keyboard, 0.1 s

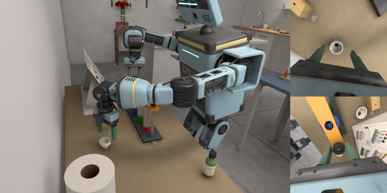R -46 415 1064, 0 100 1, -99 0 -17, 43. L -147 544 709, 1 100 0, 80 -1 -61, 78. Base. Camera 1513, 2 45 89, 100 -4 0

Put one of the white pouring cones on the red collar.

L> a1 f1 s1
